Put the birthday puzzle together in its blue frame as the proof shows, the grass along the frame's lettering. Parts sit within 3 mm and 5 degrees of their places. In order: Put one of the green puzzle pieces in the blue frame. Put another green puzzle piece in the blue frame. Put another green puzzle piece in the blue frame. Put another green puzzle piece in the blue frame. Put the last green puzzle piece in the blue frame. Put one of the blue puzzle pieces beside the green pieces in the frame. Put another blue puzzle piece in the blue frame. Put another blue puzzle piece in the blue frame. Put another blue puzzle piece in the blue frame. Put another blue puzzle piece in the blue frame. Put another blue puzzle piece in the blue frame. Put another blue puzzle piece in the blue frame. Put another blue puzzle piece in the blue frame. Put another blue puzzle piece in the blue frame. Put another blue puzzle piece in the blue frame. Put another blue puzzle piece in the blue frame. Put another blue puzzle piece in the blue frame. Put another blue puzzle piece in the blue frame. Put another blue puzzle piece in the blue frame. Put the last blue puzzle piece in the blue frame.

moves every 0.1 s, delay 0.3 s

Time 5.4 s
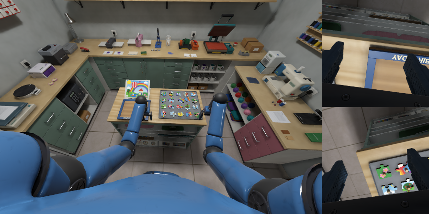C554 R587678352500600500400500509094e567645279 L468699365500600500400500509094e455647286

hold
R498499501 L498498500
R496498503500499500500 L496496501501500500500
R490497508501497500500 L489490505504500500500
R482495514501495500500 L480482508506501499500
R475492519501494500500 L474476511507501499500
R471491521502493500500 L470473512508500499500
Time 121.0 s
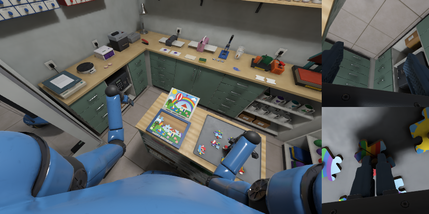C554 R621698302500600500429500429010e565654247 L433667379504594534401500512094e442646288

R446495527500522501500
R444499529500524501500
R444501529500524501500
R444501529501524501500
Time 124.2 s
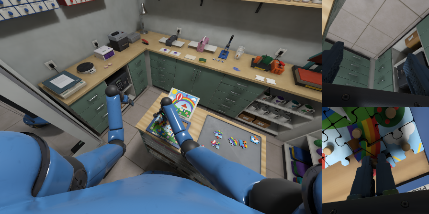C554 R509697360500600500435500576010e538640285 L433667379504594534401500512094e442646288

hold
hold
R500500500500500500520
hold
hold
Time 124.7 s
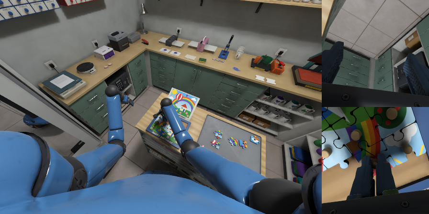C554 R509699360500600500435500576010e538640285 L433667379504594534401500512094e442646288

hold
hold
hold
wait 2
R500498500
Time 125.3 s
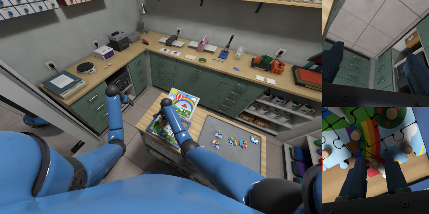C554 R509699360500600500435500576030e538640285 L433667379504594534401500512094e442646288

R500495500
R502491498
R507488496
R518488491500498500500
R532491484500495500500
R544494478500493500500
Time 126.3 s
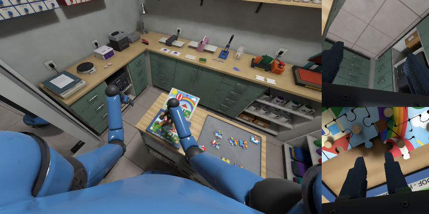C554 R523693353499600500430499571030e545646277 L434667379504594534401500512094e442646288

R554501473500492499500
R554501473500492499500
R554500473499492499500
R554500473499492499500
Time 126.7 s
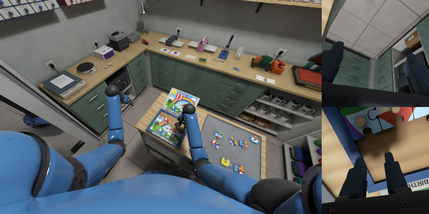C554 R546692342499600500422499562030e553651264 L433667379504594534401500512094e442646288

R554501472500492499500
R554501472500492499500
R554502473500492499500
R552504474499493500500
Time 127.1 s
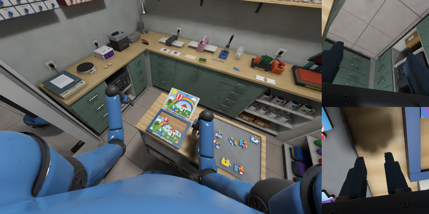C554 R570692330500600500415500553030e558654253 L433667379504594534401500512094e442646288

R548507476499493500500
R537508482500495499500
R522507489500497499500
R510505495
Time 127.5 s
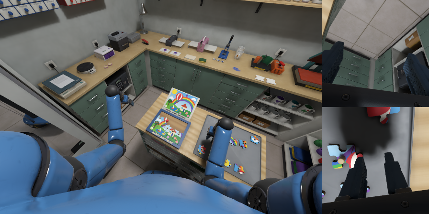C554 R593693318499600500409499542030e560654248 L433667379504594534401500512094e442646288

hold
hold
R500499500500500499500
hold
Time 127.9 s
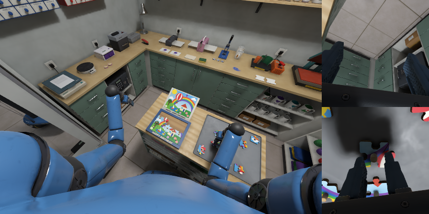C554 R603696312499600500407499537030e561654247 L433667379504594534401500512094e442646288

hold
R500506500
R500511500
R501512500
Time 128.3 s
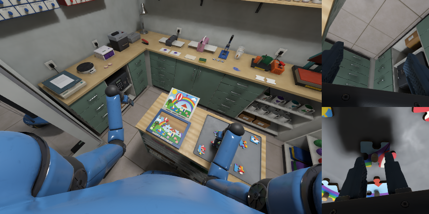C554 R604696312500600500407500537030e561654247 L433667379504594534401500512094e442646288

R500510499
R500506499
hold
hold
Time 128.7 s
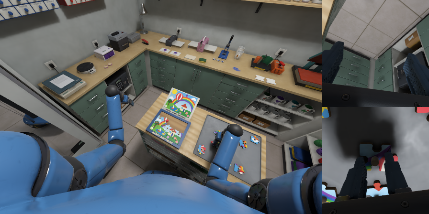C554 R604700312500600500407500537030e561654246 L433667379504594534401500512094e442646288

hold
R500499500500500500470
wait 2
R500500500
hold
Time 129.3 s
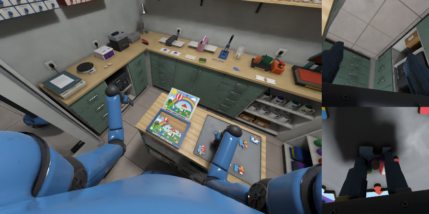C554 R604702312500600500407500537030e561654246 L433667379504594534401500512094e442646288

hold
hold
hold
R500497500
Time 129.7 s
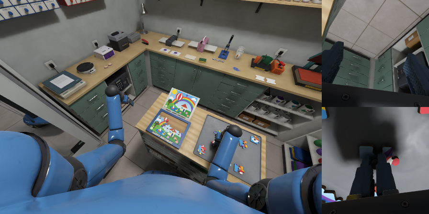C554 R604702312500600500407500537010e561655246 L433667379504594534401500512094e442646288

R500491500
R498484501
R493479503
R482479509
R467482516500499500500
R456488522500498500500
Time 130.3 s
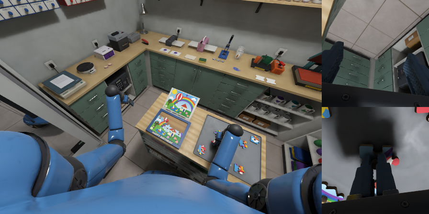C554 R604698312500600500407500537010e561654246 L433667379504594534401500512094e442646288

R450495525
R446499526500499501500
R445500527500498501500
R446500527
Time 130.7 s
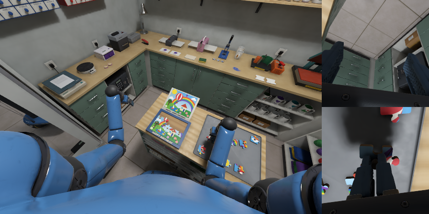C554 R591690319501600500407501536010e560654248 L433667379504594534401500512094e442646288

R446500527500499501500
R446500527500499501500
R445500527501498501500
R445500527
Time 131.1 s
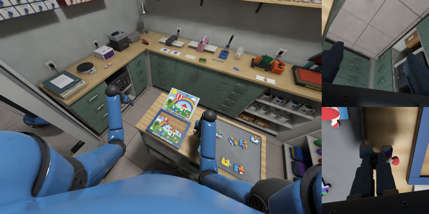C554 R567690331501600500406501534010e558654254 L433667379504594534401500512094e442646288

R446500527500499501500
R448501526500499501500
R452503524
R464505518500499501500
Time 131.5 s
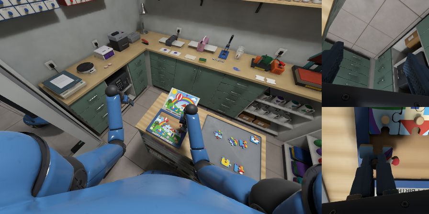C554 R543690342501600500405501532010e552651265 L433667379504594534401500512094e442646288

R479509511
R490510505
R497509502501500500500
R500505500
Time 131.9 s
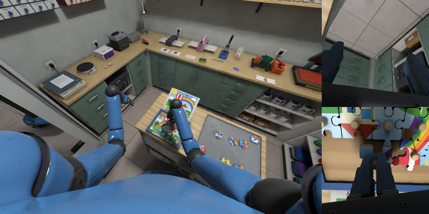C554 R523691352500600499405501531010e545646276 L434667379504594534401500512094e442646288

R500502499
hold
R500500500
hold
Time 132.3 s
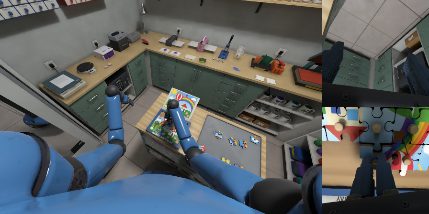C554 R520695353500600500405500531010e544645278 L433667379504594534401500512094e442646288

R500501500500499500500
R500502500
R500503500
R500504500
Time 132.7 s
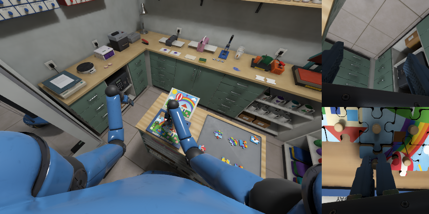C554 R520695353500600500405500531010e544645277 L433667379504594534401500512094e442646288

R500506500
R500506500
R500504500
hold
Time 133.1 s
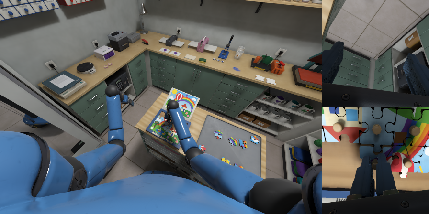C554 R520697353500600500405500530010e544645277 L433667379504594534401500512094e442646288

hold
R500500499500500500520
hold
hold
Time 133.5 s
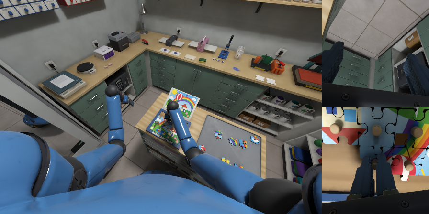C554 R520699353500600500405500530010e544645277 L433667379504594534401500512094e442646288

hold
hold
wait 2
R500497500
R501493500
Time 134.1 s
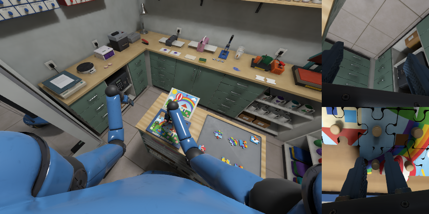C554 R520699353500600500405500530030e544645277 L433667379504594534401500512094e442646288

R506489499
R513487497
R528489493500499500500
R544492489
